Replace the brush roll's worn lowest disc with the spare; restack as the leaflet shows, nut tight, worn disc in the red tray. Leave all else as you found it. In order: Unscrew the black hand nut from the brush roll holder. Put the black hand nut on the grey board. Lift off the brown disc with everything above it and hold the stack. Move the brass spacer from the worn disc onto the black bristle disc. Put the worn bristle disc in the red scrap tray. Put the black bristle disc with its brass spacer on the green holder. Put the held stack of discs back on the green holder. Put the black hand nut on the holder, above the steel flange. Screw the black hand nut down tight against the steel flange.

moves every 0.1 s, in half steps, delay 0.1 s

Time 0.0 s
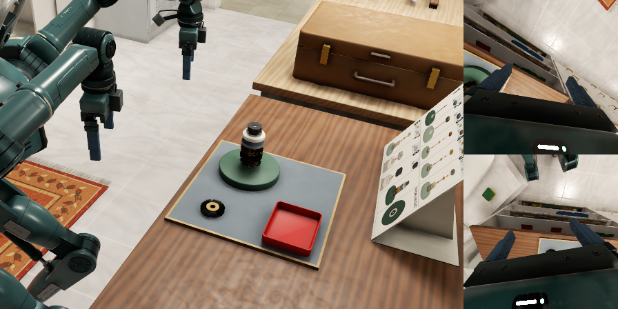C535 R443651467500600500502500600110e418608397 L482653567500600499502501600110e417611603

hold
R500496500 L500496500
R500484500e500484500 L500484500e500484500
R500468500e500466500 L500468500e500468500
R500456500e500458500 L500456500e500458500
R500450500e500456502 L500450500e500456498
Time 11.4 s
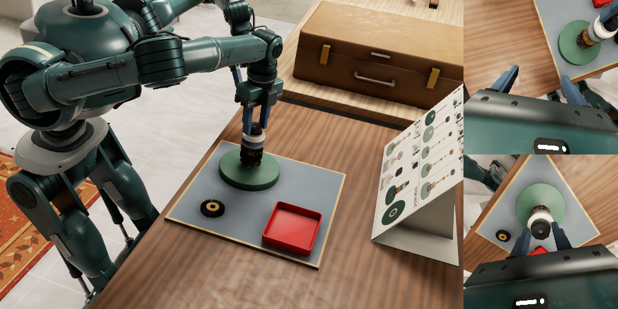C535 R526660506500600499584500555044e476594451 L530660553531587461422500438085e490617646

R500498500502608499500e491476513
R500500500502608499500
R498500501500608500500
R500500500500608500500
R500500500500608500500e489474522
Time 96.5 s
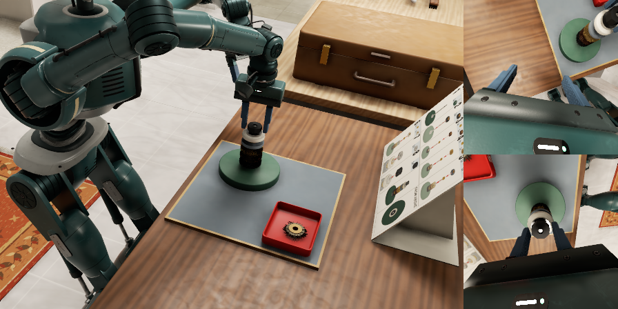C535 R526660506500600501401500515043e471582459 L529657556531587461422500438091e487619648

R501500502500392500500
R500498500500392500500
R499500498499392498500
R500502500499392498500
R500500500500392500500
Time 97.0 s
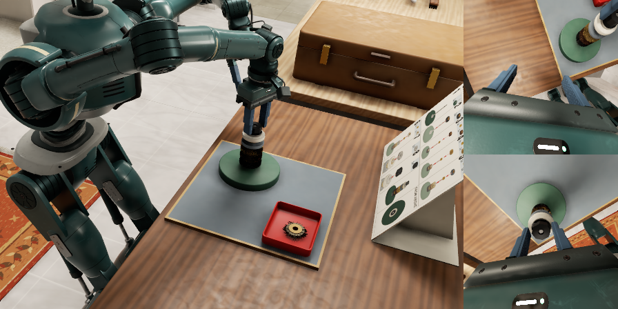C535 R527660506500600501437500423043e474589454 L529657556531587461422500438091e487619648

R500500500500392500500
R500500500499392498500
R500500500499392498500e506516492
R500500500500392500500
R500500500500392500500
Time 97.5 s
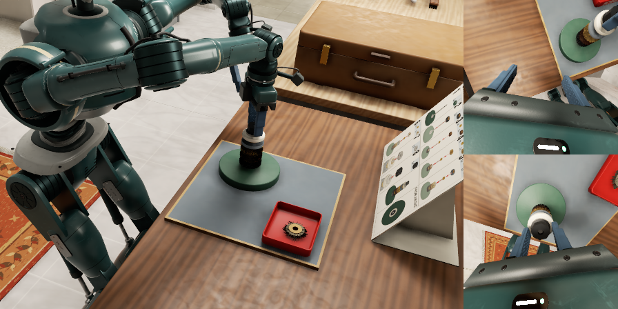C535 R527659506500600500535500406043e476595450 L529657556531587461422500438091e487619648

R500500500500392500500
R500500500500392500500
R501502502500392500500e503514495
R500500500500392500500
R498500501500392500500
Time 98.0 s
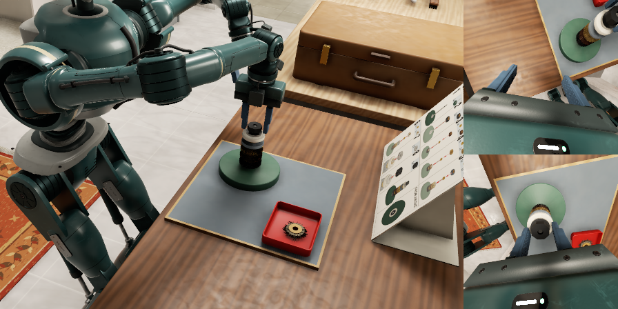C535 R527659506500600500596500472043e477600448 L529657556531587461422500438091e487619648

R500500500500392500500
R500500500502392499500
R500500500500392500500
R500500500499392498500e502508499
R500500500499392498500
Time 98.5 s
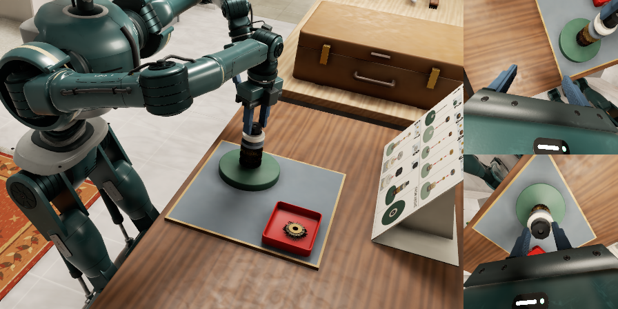C535 R526659506500600501565500576043e479605447 L529657556531587461422500438091e487619648

R500500500500392500500
R500500500500398500500
R500500500500424500500
R500500500500454500500
R500500500500478500500
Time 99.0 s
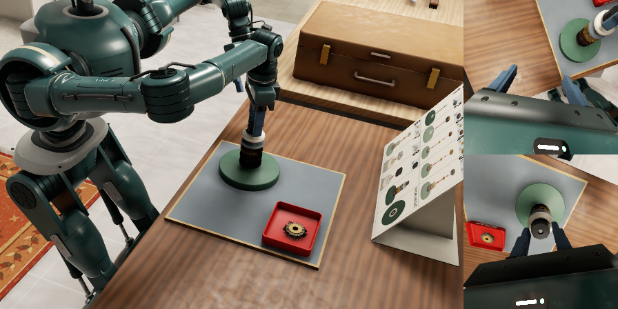C535 R526659506500600501478499598043e479608446 L529657556531587461422500438091e487619648

hold
hold
R500500500500500500460
R500500500500500500460
R500500500500500500462
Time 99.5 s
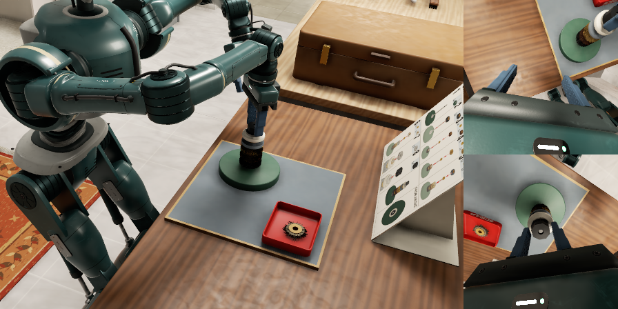C535 R526659506500600501469499595043e479609446 L529657556531587461422500438091e487619648

hold
R500500500500508500500
R500500500500546500500
R500500500500588500500
R500500500500606500500e497482503
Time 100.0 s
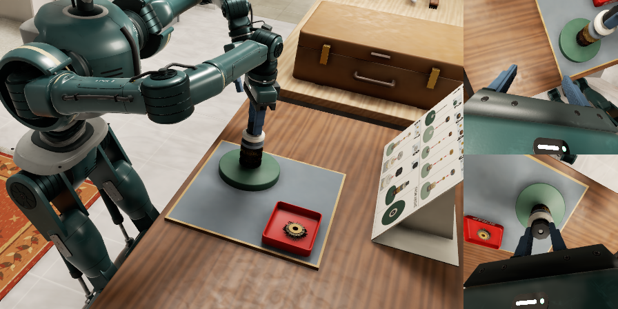C535 R526659506500600501483499599032e479608446 L529657556531587461422500438091e487619648

R500500500500606500500
R500500500501608502500
R500500500501608502500
R500502500501608502500
R500502500501608502500
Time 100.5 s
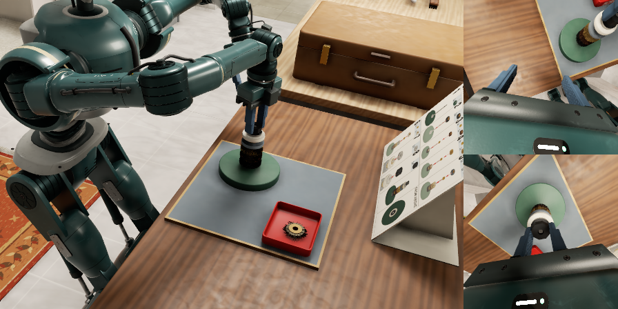C535 R526659506501600500575499566032e478604447 L529657556531587461422500438091e487619648

R500502500501608502500e495480505
R500502500501608502500
R500502500501608502500
R500502500502608501500
R500502500502608501500
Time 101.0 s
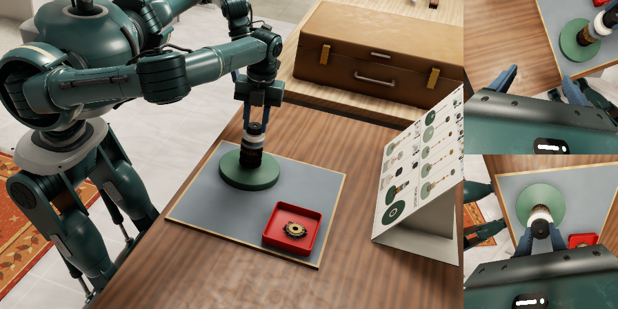C535 R526660506501600500598499479032e477599448 L529657556531587461422500438091e487619648

R500502500502608501500
R500502500502606501500e494478508
R500502500502606501500
R500502500502608501500
R500502500502608501500
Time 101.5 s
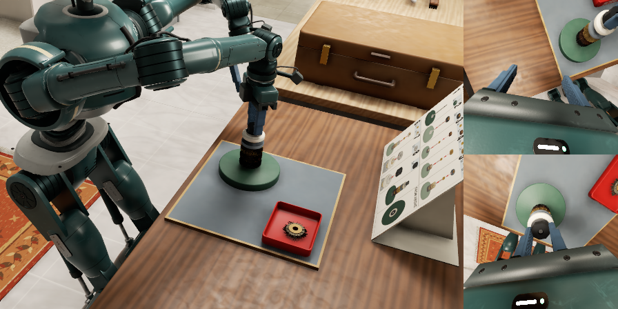C535 R526660506500600500533500406032e476594451 L529657556531587461422500438091e487619648

R500502500502608501500
R500502500502608501500
R500502500502608501500
R500502500502600499500e489476513
R500502500502566499500
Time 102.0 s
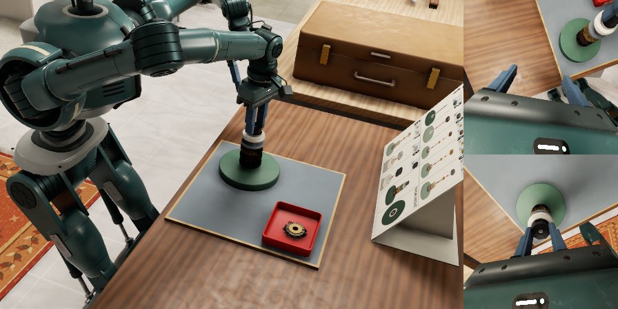C535 R526660506500600499435500424032e474588454 L529657556531587461422500438091e487619648

R500502500502536499500
R500502500502540499500
R500502500502554499500
R500502500502552499500
R500502500502542499500
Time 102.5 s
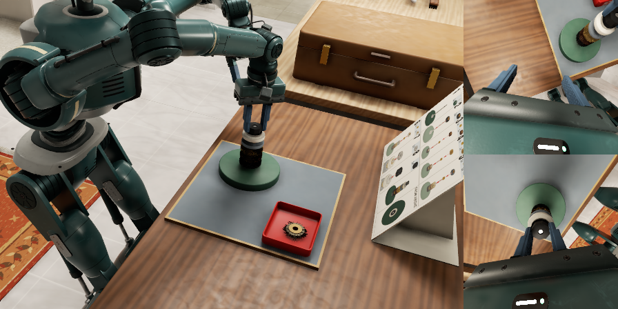C535 R526660506500600500403500477032e472585457 L529657556531587461422500438091e487619648

R500502500502524499500
hold
hold
R500502500502536499500
R500502500502564499500
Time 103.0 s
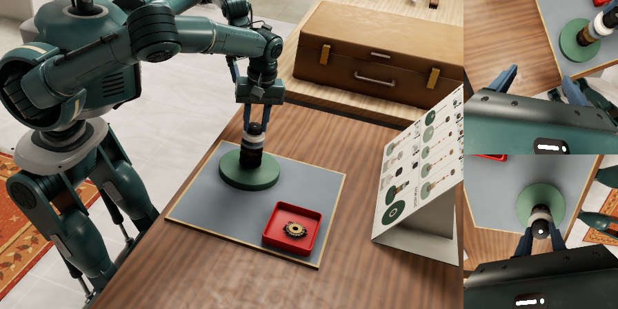C535 R526660506500600500400500495032e472584458 L529657556531587461422500438091e487619648

R500502500500548500500
hold
R500502500500508500500
hold
R500502500500506500518
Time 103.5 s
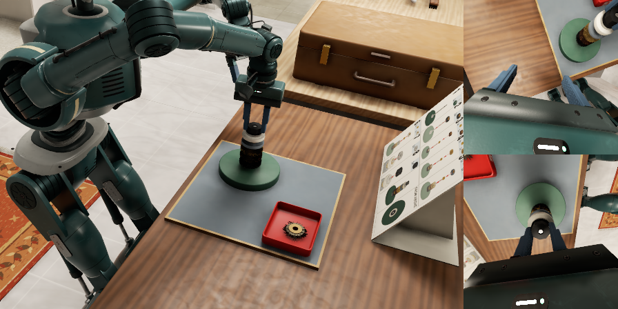C535 R526660506500600500403500523033e471582459 L529657556531587461422500438091e487619648

hold
hold
hold
R500494500
R500470500
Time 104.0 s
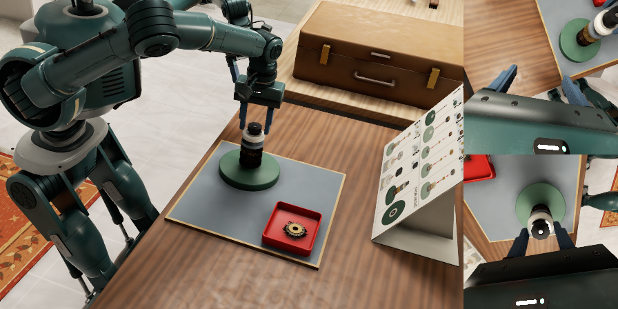C535 R526660506500600500403500526051e471582459 L529657556531587461422500438091e487619648

R496444495500500500507
R479440468
R461452442500500500512
R448470425
R441488415501500502510
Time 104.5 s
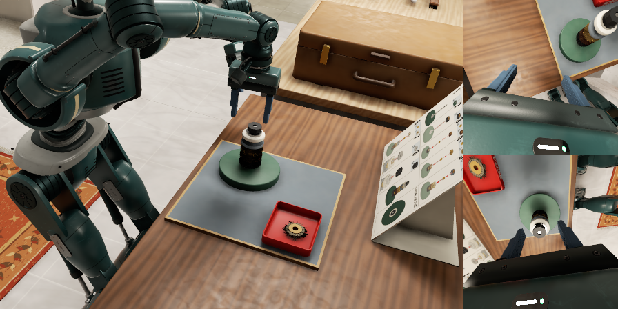C535 R521647497501600500403501526067e464576453 L529657556531587461422500438091e487619648

R440496411
R441498413500500500509e431486430
R441498415
R443496420499500502505
R455498434
